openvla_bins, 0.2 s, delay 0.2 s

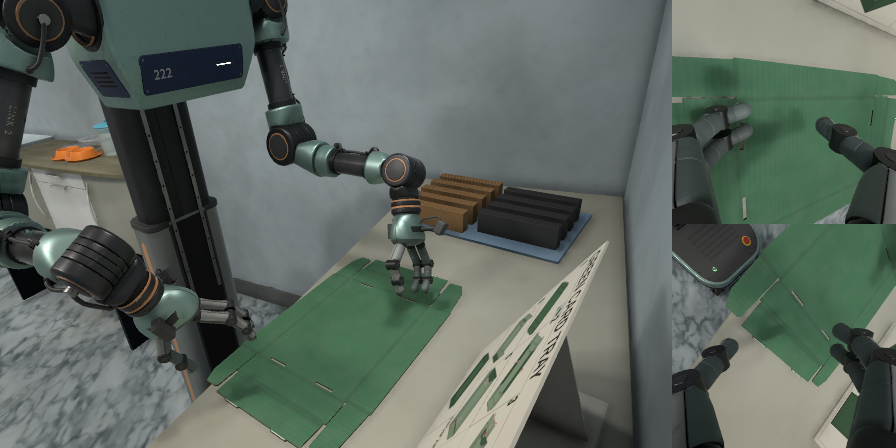R -186 193 664, 47 62 63, 84 -54 -8, 95, tips 0 -56 146, 12 56 147, -12 56 147. L 148 129 837, 4 100 -8, -62 -4 -78, 62, tips 0 40 139, 12 -39 142, -12 -39 142. Base. Camera 547, -9 -90 -43

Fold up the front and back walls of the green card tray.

140 128 138 138 141 130 173 128 128 128 128 127 128 128 127 128 132 138 115 118 122 130 104 128 127 127 128 131 125 128 131 125 128 128 128
